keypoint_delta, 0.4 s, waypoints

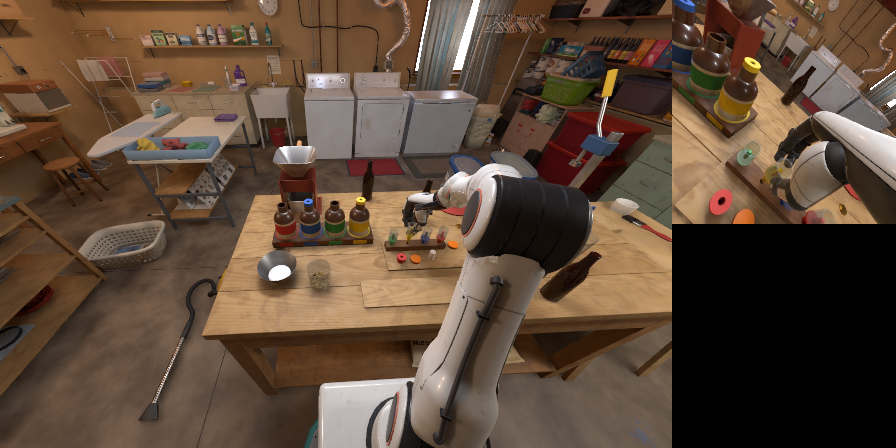R 309 609 673, 0 100 1, -22 -1 97, 26, tips 22 42 176, 34 89 178, 8 91 178, -14 57 86, -30 57 77. Base. Camera 748, 0 66 75, 100 0 0

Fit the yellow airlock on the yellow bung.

R460410520497500514503500486t503537486i498482494m500480492r499502495l500502496
